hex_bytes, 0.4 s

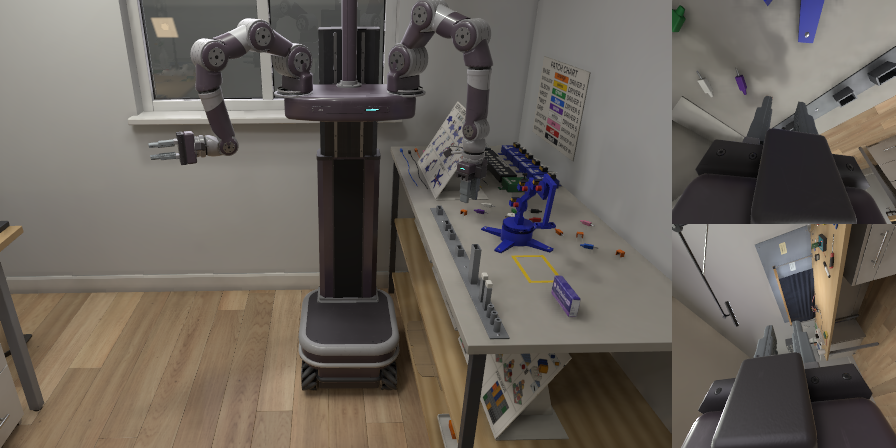R -558 475 1553, -94 0 -35, 3 100 -8, 26. L 427 644 1589, 0 100 0, -77 1 -63, 34. Base. Camera 725, 0 42 91, 100 1 0

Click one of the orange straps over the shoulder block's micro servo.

80E7FA7FB800800800BA67F67F87FC7FC807800A3A5817EC804
